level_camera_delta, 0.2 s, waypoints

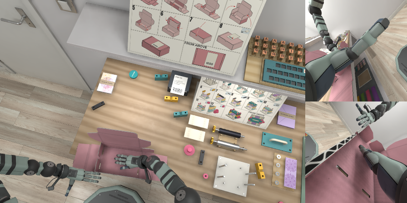R -130 1220 102, -12 99 3, -98 -12 18, 25, tips 47 87 63, 22 121 81, 4 129 85, -15 121 82. L -362 1197 32, 26 97 -3, -95 26 15, 81, tips 103 -3 28, 22 -121 82, 3 -129 85, -14 -122 82. Base. Camera 1980, -1 94 35, 100 1 0

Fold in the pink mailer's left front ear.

R504511496497501493485t500500500i501499501m500473520r500500500 L496504489500500500500t500500500i500500500m499501500r497498498 B500500500
